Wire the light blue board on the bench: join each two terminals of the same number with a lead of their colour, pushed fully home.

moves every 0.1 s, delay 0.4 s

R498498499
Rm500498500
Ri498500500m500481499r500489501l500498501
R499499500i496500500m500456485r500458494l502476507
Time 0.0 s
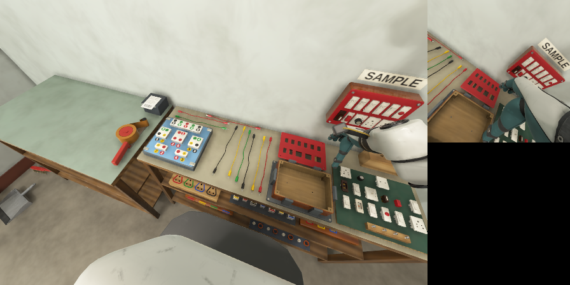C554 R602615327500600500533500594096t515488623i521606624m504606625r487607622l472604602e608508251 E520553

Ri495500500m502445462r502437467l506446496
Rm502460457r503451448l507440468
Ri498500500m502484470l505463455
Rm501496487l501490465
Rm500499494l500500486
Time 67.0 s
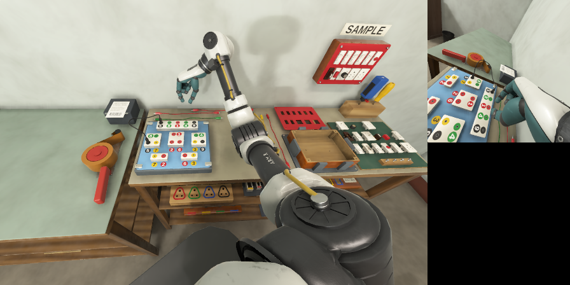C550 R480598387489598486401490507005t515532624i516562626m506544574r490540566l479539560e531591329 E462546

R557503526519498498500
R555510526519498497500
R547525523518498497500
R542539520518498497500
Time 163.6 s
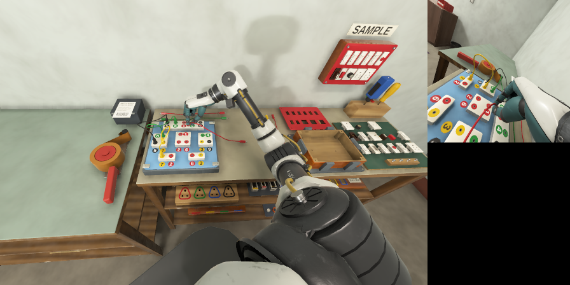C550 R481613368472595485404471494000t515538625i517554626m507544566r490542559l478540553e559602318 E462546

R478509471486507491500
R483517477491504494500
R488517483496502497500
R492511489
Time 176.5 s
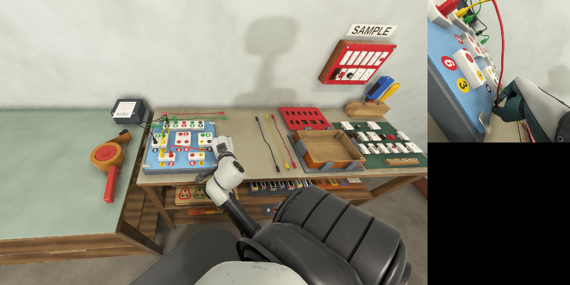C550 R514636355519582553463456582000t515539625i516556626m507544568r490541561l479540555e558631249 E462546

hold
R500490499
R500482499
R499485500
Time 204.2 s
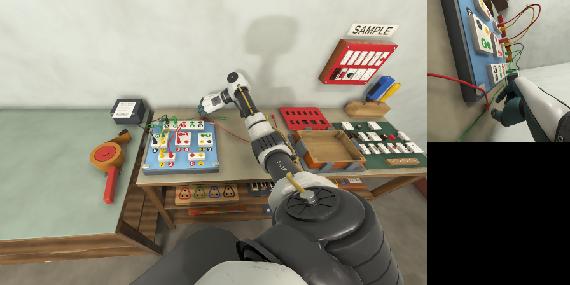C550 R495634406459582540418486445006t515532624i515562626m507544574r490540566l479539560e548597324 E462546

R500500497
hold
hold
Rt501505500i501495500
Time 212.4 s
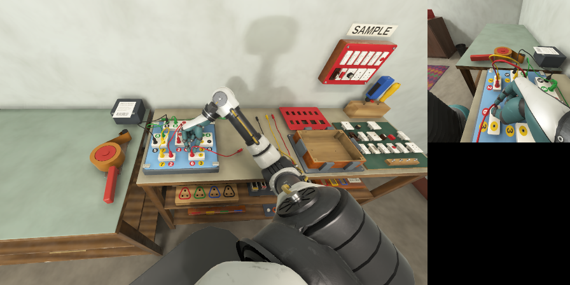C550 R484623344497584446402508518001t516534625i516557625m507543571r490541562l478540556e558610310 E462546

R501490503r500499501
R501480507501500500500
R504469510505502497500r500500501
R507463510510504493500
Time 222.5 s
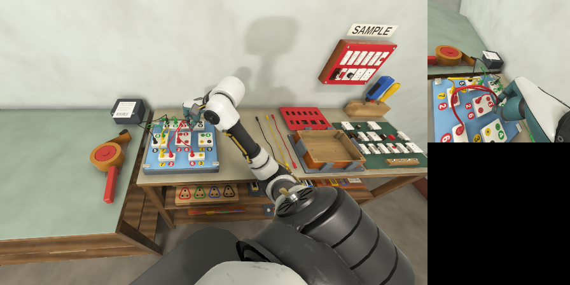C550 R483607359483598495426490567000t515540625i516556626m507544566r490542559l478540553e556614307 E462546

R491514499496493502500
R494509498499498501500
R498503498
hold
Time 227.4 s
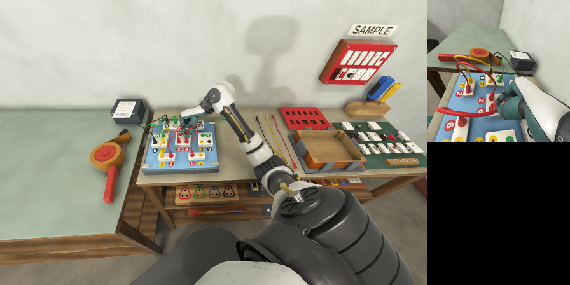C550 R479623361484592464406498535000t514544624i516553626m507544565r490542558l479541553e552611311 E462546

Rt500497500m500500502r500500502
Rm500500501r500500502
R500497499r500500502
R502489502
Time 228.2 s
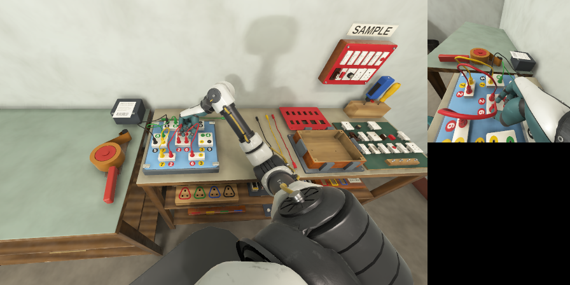C550 R479622361484592464406498535006t515532624i515562626m507543574r490541565l478539559e552611312 E462546

R523467505516512487500
R525473503517514485500
R526478503518514485500
R527484504518515486500
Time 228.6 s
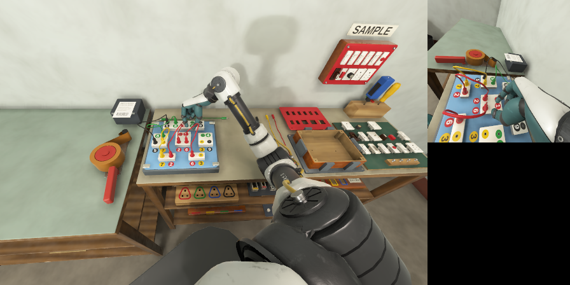C550 R483610365488595471408501540005t515532624i515562626m507543574r490540566l478539559e554606316 E462546

R529488506518515487500
R531493507518516487500
R532497508518516487500
R535500508516517487500
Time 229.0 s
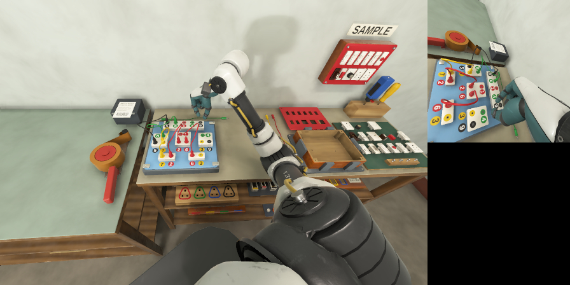C550 R495600368505600497419506558005t515533624i515562626m507543574r490540566l478539559e556604317 E462546

R538500509515518487500
R543500509513520486500
R547500510510521485500
R552500513507523486500
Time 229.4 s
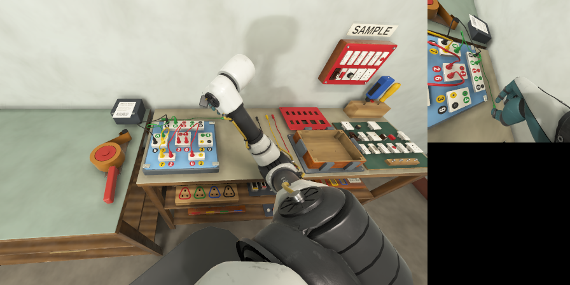C550 R509598373524595519436501576005t515533624i515562626m507543574r490540566l478539559e555608313 E462546

R555500515506523487500
R558501517504524487500
R557502518503524489500
R556506519501523492500
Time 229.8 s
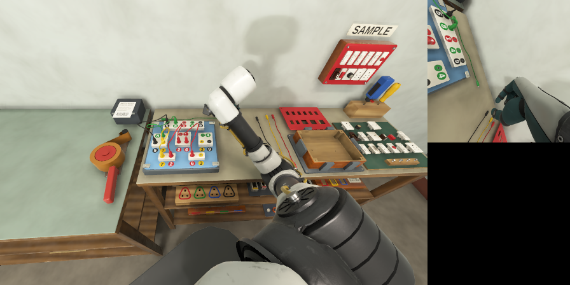C550 R528598378547585524460496592005t515533624i515562626m507543574r490540566l478539559e558612309 E462546

R556512518499522494500
R551525516499521499500
R543537512499518503500
R535544509499513507500
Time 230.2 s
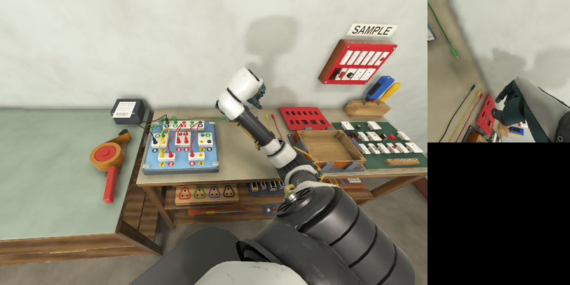C550 R553598385566575508493495600005t515533624i515562626m507543574r490540566l478539559e569605309 E462546

R527545507500509510500
R522540504502504511500
R518534503502501510500
R513526502502499507500
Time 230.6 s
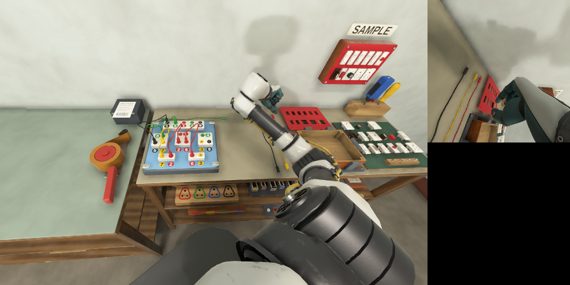C550 R573611391565575488521498598005t515533624i515562626m507543574r490540566l478539559e578598309 E462546

R509520501
R504510500
hold
hold
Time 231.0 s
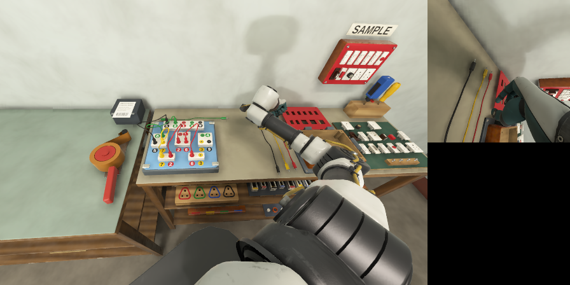C550 R582628393553584485527500596005t515533624i515562626m507543574r490540566l478539559e589590306 E462546

R500498499
hold
hold
hold
R499507498500500501500
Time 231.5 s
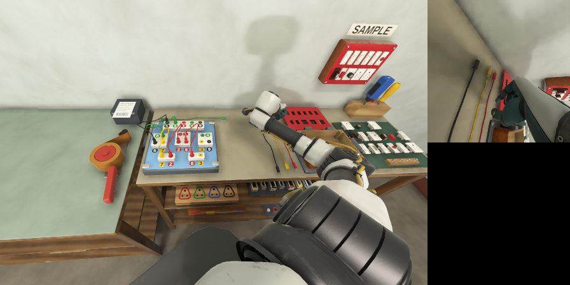C550 R583632393551585486526499596005t515533624i515562626m507543574r490540566l478539559e590590304 E462546

R499515497
R499517498
R500512499500500500500
R500508499
R498505499
R493501498
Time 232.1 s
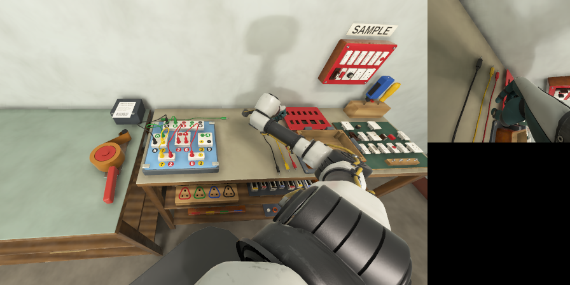C550 R583636393551585486526500596005t515533624i515562626m507543574r490540566l478539559e589592304 E462546

R487499498
R482498498
R481498498
R481498497
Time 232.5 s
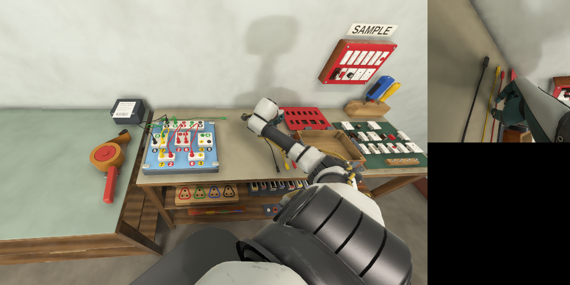C550 R583640393551585486527500596005t515533624i515562626m507543574r490540566l478539559e586597302 E462546

R481498497
R482498498
R484498498
R492495498
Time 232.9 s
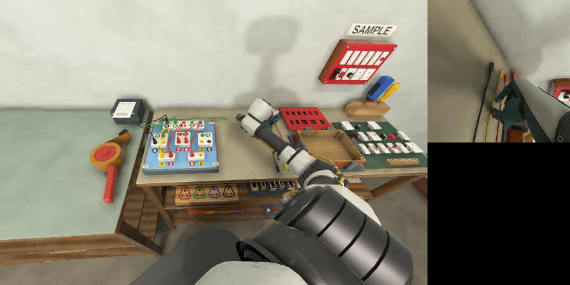C550 R577641393551585486526500596005t515533624i515562626m507543574r490540566l478539559e581603303 E462546

R501490499
R505482500
R504477499
R502483498
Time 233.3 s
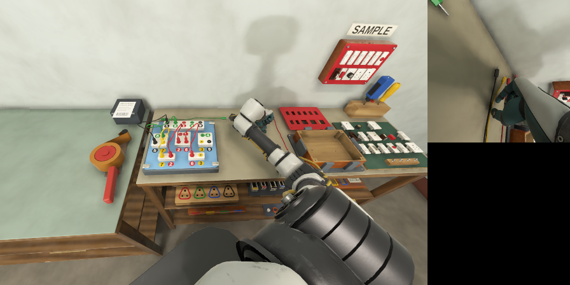C550 R569640392551585486526500596005t515533624i515562626m507543574r490540566l478539559e573608303 E462546

R501492499
R500497499
hold
R499497498
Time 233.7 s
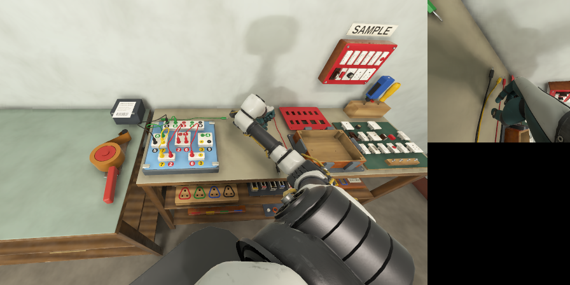C550 R570635392551585486526500596005t515533624i515562626m507543574r490540566l478539559e576605304 E462546

R499489497500499498500
R497479495499497495500
R495469492499492489500
R494464490499488483500
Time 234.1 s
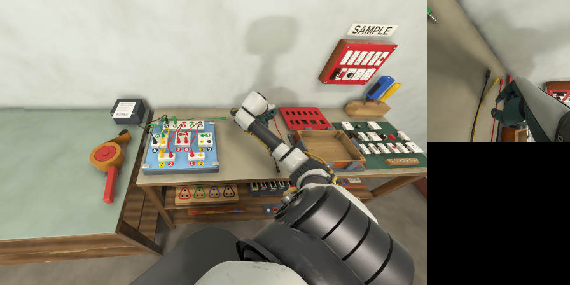C550 R571633392551585486526500596005t515533624i515562626m507543574r490540566l478539559e577604305 E462546

R493462489498485479500
R493464489497485478500
R493464489497486478500
R495465490498488481500
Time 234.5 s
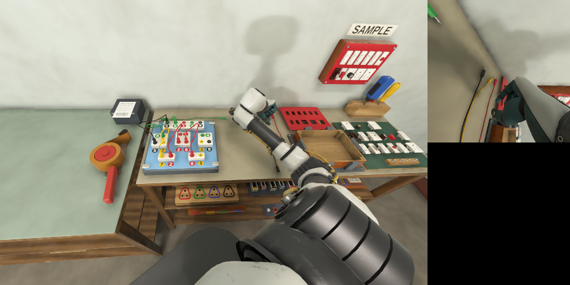C550 R570624390561579490519499598005t515533624i515562626m507543574r490540566l478539559e578603305 E462546

R496468492499493488500
R498474494500497495500
R498484497
R499494498
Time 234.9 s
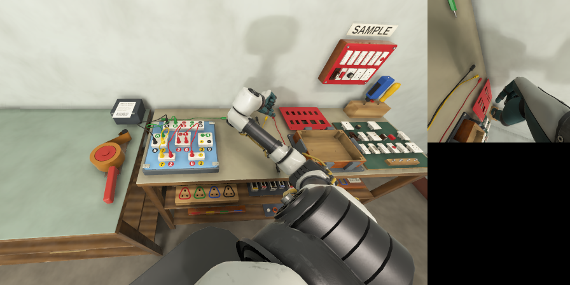C550 R568608387583556503497499600005t515533624i515562626m507543574r490540566l478539559e577605304 E462546

hold
hold
B499498500
B494492500
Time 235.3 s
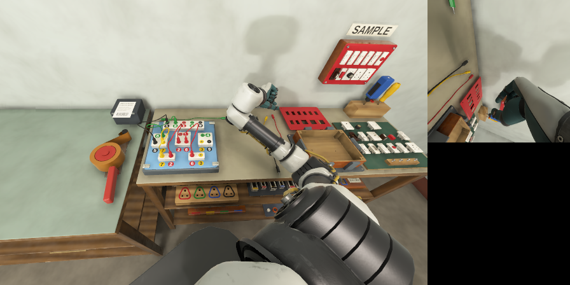C550 R567600385586550507492500600005t515533624i515562626m507543574r490540566l478539559e578603305 E462546

B488483499
B483476499
R504499498500500500500 B480472499
B479471499
B481473499
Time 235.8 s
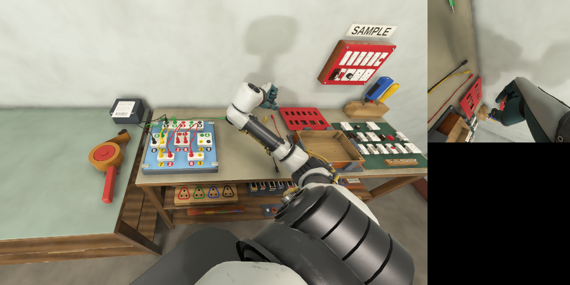C550 R568599385587550506493500600005t515533624i515562626m507543574r490540566l478539559e579603305 E462546

B485479499
B491487499
hold
hold
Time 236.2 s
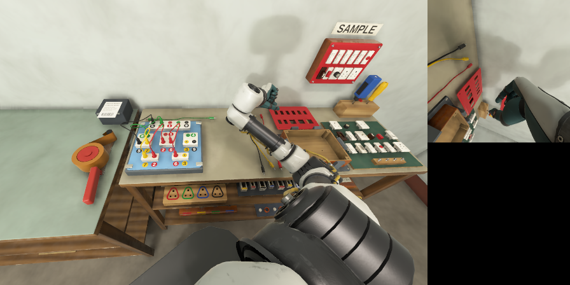C550 R567600385586550506493500600005t515533624i515562626m507543574r490540566l478539559e576602305 E462546

hold
R499499501
hold
hold
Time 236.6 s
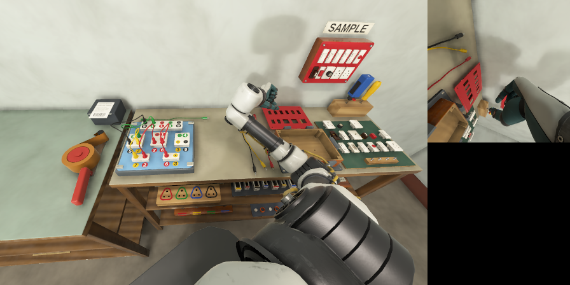C550 R567599384586550506493500600005t515533624i515562626m507543574r490540566l478539559e577603305 E462546

hold
hold
hold
hold
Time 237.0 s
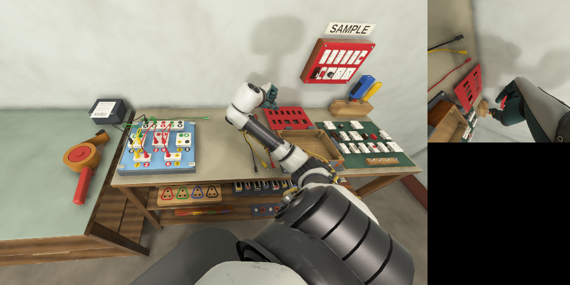C550 R567600385586550506493500600005t515533624i515562626m507543574r490540566l478539559e578603305 E462546

R495504506499498501500
R490511513498496502500
R486517519496491504500
R483520524494485506500
